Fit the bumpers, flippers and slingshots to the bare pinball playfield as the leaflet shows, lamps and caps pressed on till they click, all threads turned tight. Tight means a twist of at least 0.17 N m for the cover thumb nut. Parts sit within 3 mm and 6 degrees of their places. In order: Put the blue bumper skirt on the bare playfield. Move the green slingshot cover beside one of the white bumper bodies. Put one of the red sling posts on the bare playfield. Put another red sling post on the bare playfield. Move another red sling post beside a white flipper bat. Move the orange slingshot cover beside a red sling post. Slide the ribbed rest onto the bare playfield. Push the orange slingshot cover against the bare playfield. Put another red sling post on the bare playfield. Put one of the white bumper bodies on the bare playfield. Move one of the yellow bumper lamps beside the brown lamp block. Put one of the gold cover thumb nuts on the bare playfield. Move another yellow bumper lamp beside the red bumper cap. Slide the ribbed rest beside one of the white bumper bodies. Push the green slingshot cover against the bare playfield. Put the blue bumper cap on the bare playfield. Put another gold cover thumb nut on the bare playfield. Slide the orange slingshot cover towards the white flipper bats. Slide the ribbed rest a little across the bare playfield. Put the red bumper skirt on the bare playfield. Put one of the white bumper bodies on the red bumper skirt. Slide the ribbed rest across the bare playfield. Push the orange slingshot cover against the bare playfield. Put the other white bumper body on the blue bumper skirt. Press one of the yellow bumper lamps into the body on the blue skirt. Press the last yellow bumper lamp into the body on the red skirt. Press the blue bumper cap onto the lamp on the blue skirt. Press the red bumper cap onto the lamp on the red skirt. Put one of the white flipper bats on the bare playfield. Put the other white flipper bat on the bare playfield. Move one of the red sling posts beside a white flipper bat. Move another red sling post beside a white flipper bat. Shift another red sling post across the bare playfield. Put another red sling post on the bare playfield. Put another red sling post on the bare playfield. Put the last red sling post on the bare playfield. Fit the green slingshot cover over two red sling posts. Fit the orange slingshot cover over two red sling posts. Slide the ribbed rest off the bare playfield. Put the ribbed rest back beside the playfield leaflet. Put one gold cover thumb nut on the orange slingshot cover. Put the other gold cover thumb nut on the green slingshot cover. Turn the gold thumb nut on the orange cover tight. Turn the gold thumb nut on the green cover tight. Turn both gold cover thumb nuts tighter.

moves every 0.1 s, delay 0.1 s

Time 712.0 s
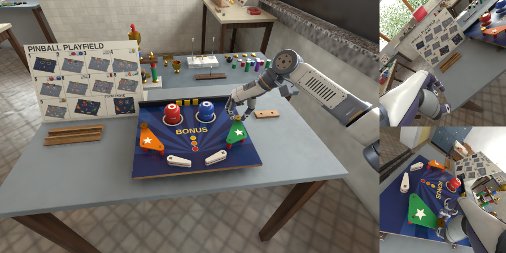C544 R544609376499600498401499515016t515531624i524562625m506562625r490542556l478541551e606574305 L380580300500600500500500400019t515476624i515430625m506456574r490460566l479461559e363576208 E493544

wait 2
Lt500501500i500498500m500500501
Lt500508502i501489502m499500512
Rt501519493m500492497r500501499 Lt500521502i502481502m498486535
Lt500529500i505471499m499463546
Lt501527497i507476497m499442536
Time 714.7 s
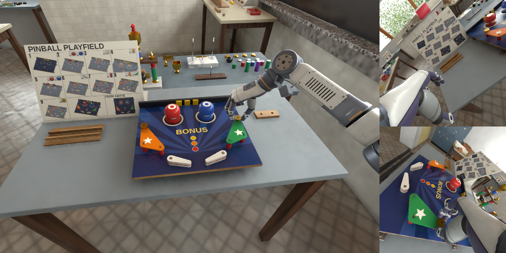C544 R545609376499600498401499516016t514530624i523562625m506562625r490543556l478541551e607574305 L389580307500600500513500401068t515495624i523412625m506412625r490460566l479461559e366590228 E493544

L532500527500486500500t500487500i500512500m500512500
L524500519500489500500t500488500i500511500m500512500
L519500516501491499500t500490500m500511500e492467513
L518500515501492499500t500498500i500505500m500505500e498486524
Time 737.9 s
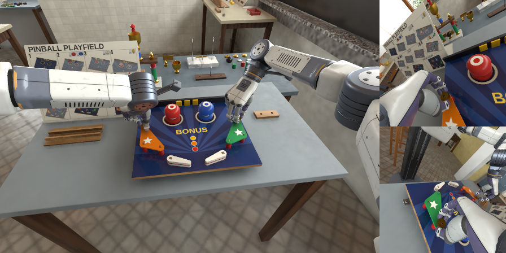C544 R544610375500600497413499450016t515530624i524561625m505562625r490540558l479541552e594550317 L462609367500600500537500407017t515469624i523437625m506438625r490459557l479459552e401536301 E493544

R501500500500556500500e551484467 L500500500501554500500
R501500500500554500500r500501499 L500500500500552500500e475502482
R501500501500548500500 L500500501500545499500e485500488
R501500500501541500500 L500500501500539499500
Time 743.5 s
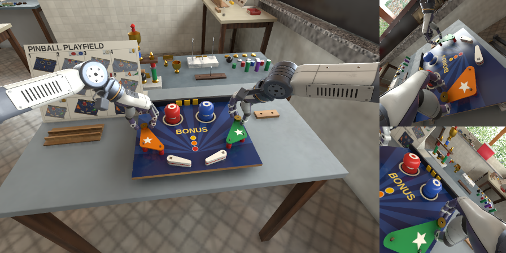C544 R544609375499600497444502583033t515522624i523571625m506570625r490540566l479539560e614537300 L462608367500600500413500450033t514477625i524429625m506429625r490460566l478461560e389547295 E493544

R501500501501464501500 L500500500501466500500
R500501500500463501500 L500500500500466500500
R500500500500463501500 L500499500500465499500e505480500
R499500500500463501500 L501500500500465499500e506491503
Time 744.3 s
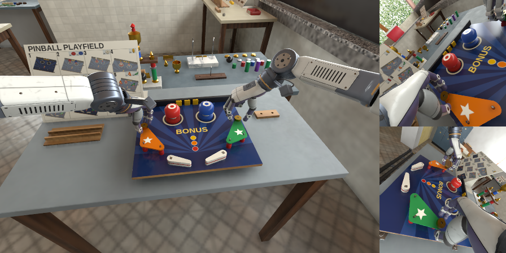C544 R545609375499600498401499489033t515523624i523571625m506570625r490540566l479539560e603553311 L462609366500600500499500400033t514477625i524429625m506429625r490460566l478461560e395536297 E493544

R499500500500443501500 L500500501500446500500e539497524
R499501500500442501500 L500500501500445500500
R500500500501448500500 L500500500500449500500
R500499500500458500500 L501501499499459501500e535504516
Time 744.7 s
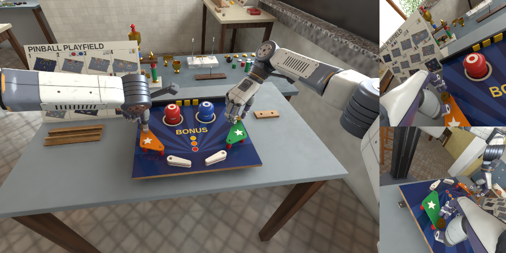C544 R544610375498600498435497424033t515523624i523571625m506570625r490540566l479539560e581556322 L462609367501600501565500424033t514477625i524429625m506429625r490460566l478461560e409536305 E493544

R501499500500467499500 L500500499499468501500
R500500500501471499500e466492507 L500500499499473500500e516502505
R501500500501476499500e474487504 L500500499499477500500e510503503
R500499501501486499500 L500501500499486500500
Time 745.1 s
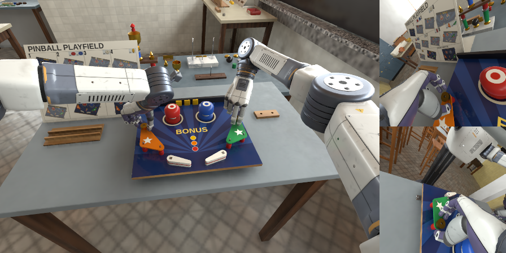C544 R544609375498600498467497406033t515523624i523571625m506570625r490540566l479539560e568553325 L462608367501600501587500451033t514477625i524429625m506429625r490460566l478461560e418538309 E493544

R500499500500495499500 L501500500
hold
R501500500
Rt500504500i500497500m500497500 Lt501495500i500503500m500503500
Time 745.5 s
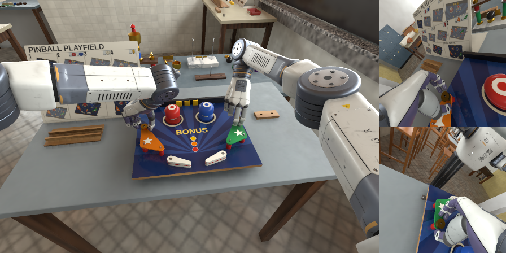C544 R544610375499600497475497403033t515523624i523571625m506570625r490540566l479539560e566553325 L462609366500600500591500458033t514477625i524429625m506429625r490460566l478461560e420539309 E493544

Rt500505500i500496500m500496500 Lt501494500i500504500m500505500
Rt500505500i500496500m500496500 Li500504500
Rt500505500i500496500m500496500 Lt500495500i500504500m501505500
Rt500505500i500496500m500496500 Lt500495500i500504500m501505500
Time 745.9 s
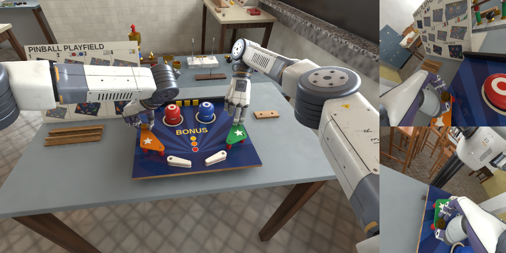C544 R544610375499600497475497403023t515527625i523566625m506566625r490540566l479539560e566553325 L462609366500600500591500458023t515472625i524434625m506434625r490460566l478461560e420539309 E493544

Rt500499500i500495500m500496500 Lt500500499i500504500m500505500
Ri500495500m500496500 Lt500501499i499500500m500503500
Ri500495500m501500500 Lt501491498i499502499m500503499l501500499
Rt500505499i500499500m500499500 Lt501483496i499506498m500505497r500500497l501499498
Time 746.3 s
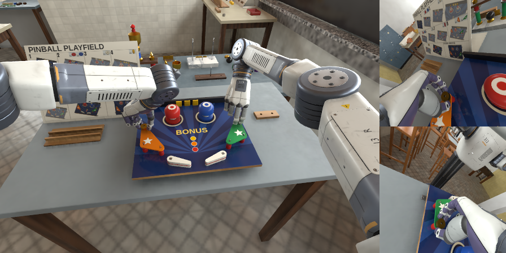C544 R544610375499600497475497403021t515527625i524562626m506563625r490540566l479539560e566553325 L462609366500600500591500458021t515472624i524435625m506437626r490460566l478461560e420539309 E493544

Rt501513497i499496498m500496498r500501498l500501498 Lt501482495i499507498m499506497l501499497
Rt501517495i499494497m500493497r500500497l500500497 Lt501485495r500500497
Rt501515496r500500497 Lt502486496r500500497l501500498
Ri499493498r500500497l501500497 Lt502485496l501500498
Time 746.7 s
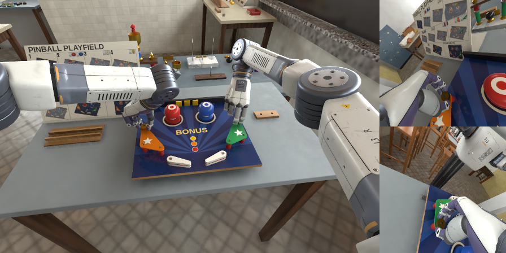C544 R544610375499600497475497403017t515529624i524562625m506563625r490540564l479539557e566553325 L462609366501600500591500458018t515469624i524436625m506437625r490460562l479460557e420539309 E493544

Rt501515496m499493497r500500497 Lr500500497l500500498
R500500500500501500500r500500497l501501498 L499500501500501500500l500500498
R500500500500517500500r500500497l500500498 L499501501500517500500r500499497l500500498
R500501500500538499500t501516495m500492497l500500498e540496493 L499501501500536500500e472492488
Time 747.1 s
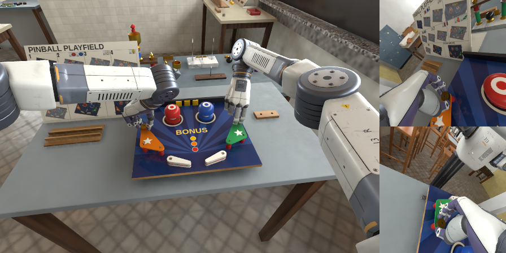C544 R544610375499600498473497404017t515530624i524561625m506562625r490540561l479540555e568553325 L462609366500600500590500456018t515469624i523436625m506437625r490460559l479460554e418538309 E493544

R500500500500553499500i499492497r500501497l500500498 L499500500501550500500t502482494i499508498m500507497r500499498l500499498
R500500500499557499500t502518495i498491497m500491497l500501498e565491480 L500500500501554500500t502480493i499509497m500508496r500499498e458493479
R500500501499558499500t502519494m500490496 L500500501500556500500
R500500501499558499500i498491497r499501499l500501499 L500500501500556500500m500508497r500499499l500499499e459501476
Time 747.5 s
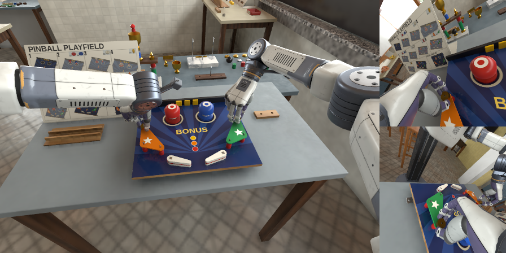C544 R545609376500600497413499450017t515530624i524561625m506563625r491541557l479540552e591550318 L462609367500600500537500407017t515469624i524436625m506438625r490459557l478459552e403535302 E493544

R500500500500557500500r499501499l500501499e555487468 L500500500500554500500t501485496i499507498m500505498r500498499
R501500500501556500500 L500500500501553500500t501484495m500506498l500499499e472500480
R501500500501551500500 L501500500501548499500t501482494i499509498m500507497
R501500500500544500500t503519494r500501499 L501500500501542499500t501481493m500509496
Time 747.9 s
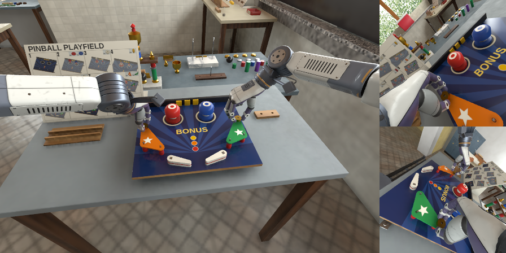C544 R544609375500600498402500521017t515530624i524561625m507563625r490542557l478541551e609544306 L462609367500600500467500405017t515468624i524436625m505437625r490457556l478458551e391536294 E493544

R501500501500539500500e513476484 L501500500500537499500t501481494i498510497
R501500500500536500500 L501500500500534500500t501484495i498509497m501508497
R501500500500533499500 L502500500500532500500t501485496i499508498m501507498e495527501
R501500500500531499500 L501500500501530500500t501487496i499506498m500506498
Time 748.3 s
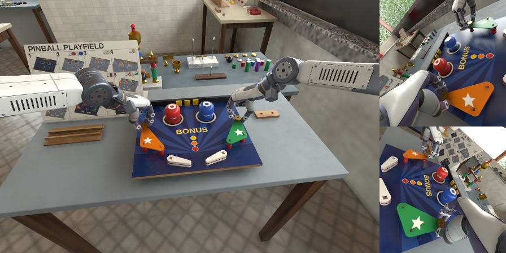C544 R544609375499600498421500561017t516530624i524562625m507562625r490542556l478541551e612534301 L462609367500600500432500427017t514469624i524436625m506437625r490457556l478458551e388543293 E493544

R501500500500530499500e489470498 L501500499500530500500t502484495i499507498
R501500499500530499500e491480499 L501500499500529500500t503482494m500507497
R501501499499530499500e494493502 L502500499500529500500t502487496i499506498m500506497
R501500499499531499500e497502504 L502500499500529500500t502485495i499507498m500507497
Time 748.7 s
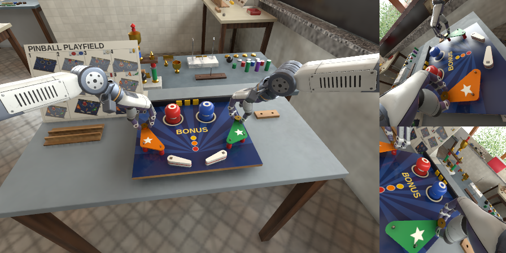C544 R544609375499600498451501587017t516530624i524562625m507562625r490542556l478541551e608525301 L462608367501600500409501458017t515469624i524436625m506437625r490457556l478458551e390551295 E493544

R501500499499533499500e499512506 L502500499500531501500t501482495i498508498
R501501499499541499500e497522511 L501500499500539501500t502480493i498509497m500508496
R501500500499551499500e487520518 L501500499500549501500
R501500500499556499500 L501500499500554501500m500508497
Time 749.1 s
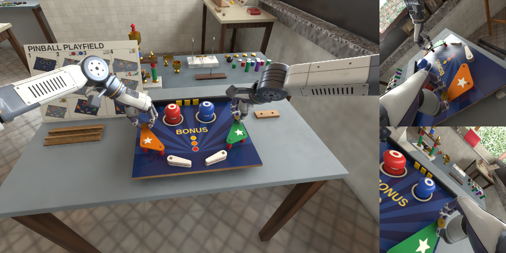C544 R544609375499600498499502600017t516530624i524562625m507562625r490542556l478541551e606532305 L462608367500600501400500504017t515469624i523436625m506438625r490457556l478458551e400556302 E493544

R501500499499558498500e460499527 L501500499500555501500t501481494
R501500499499558498500t500520493r500501500 L501500498500555501500
R501500499499554498500e454500524 L501500498499552501500
R501500499499536499500 L501499498499535502500
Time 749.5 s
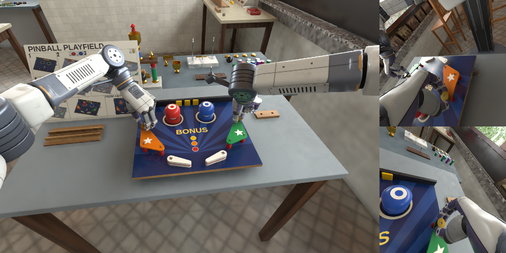C544 R545609375498600498569503573017t516530624i524562625m507562625r490543556l478541551e591532315 L462609367502600501428500570017t515469624i523437625m506438625r490457556l478458551e424557312 E493544

R500500499500516499500 L501499498499516502500
hold
hold
hold
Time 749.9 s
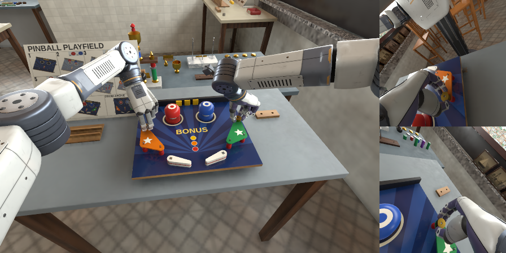C544 R544609375499600498583502555017t516530624i524561625m507562625r490543556l478541551e587532316 L462609367502600500445501584017t515470624i523437625m506439625r490457556l478458551e430557313 E493544

Rt500510498i499496499m499495499 Lt500490497i500504499m500503499
Rt500501500i500500501m500499500 Lt500499500i500500501m500500501
Rt500498500i500502500m500502500 Lt500502500i500498500m500498500
R501500499t500496500i500504500m501504500 Lt500503500i500496500m500496500
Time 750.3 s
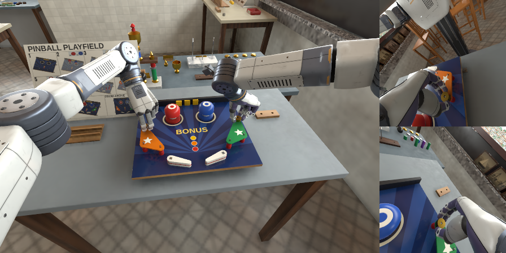C544 R544609376499600498583502555020t516528625i524563626m507563625r490543556l478541551e587532316 L462609367501600500445501584021t515472625i523436625m506438625r490457556l478458551e430557313 E493544

Rt500494499i500507499m500508499r500499502l500499501 Lt500506499i500492499m500491499r500501502l500501501
Rt499494500i500508500m500507500r500500504l501497503 Lt500506499i500495500m500493500r500504504l501503503
Rt500497500i500505500r500499504l500498505 L499500500t500504499r500501505l500501504
Rr500499503 Lt500501500m501499500r500501503l501501503
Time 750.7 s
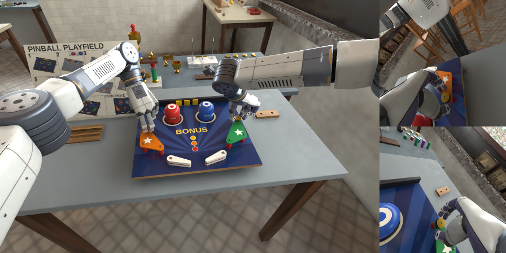C544 R545609375499600498583502555034t515522624i524571625m507571625r490543560l479539554e587532316 L462609366501600500445500584034t515478624i523430625m506430625r490460559l478460553e430557313 E493544

Rt500501500r500497504l500500502 Lt500499500m501499500r500499505l501500505
Rr500498504l501500502 Li500499500
R500500500500489500500r500499504 L500500500500489500500l500500504
R500500500500468501500l501500502 L500501501500470500500r500500502e458500489
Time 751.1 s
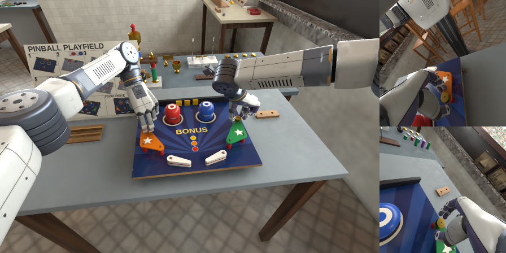C544 R544609375499600498578502563033t515523624i524571625m507571625r490540565l479539557e588532316 L462609366500600500438500578034t515478624i523429625m507429625r490459564l479461559e428557313 E493544

R500500500500451501500r500500502l500500502e540498479 L499501500500453500500
R500499499501444502500 L499499499500446500500r500501501
R500499499501443502500l500500501e544505473 L499498499500445499500
R501500499501443502500l500500501 L500499499500445499500r500501501
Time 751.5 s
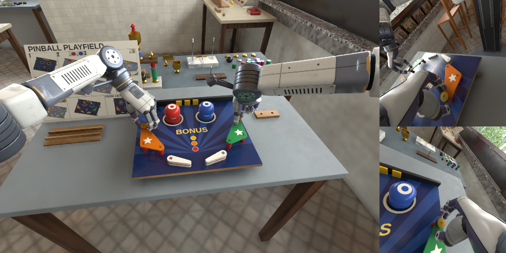C544 R544609375499600497524503597033t515523624i524571625m507571625r490540566l479539559e604533307 L462609367499600500404499528034t515478624i523429625m507429625r490459566l478461560e405557305 E493544

R500500500501447501500 L500500500501449499500
R501501500501454501500e521507484 L500500499501455499500e466488476
R500500500501459502500 L500500500501461499500
R500499501501462502500 L500499500500464499500e485474487
